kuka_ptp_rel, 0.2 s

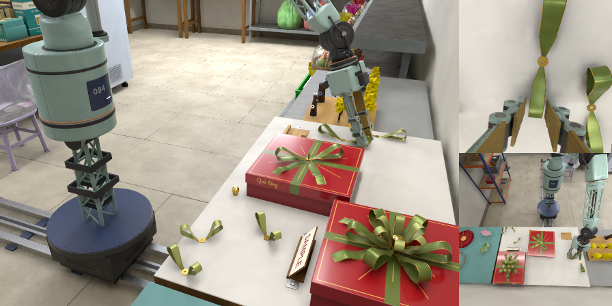R joints -9 67 71 -31 22 55, 1114 114 39, 40 -13 -91, 32 95 0, 35. Torso joints 227. Base. Camera 1130 -1101 600, -33 81 -48, 93 38 -1

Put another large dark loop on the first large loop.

PTP_REL {A1 -0.04, A2 0.00, A3 -0.02, A4 0.08, A5 0.11, A6 -0.05}
GRIP(18.2)
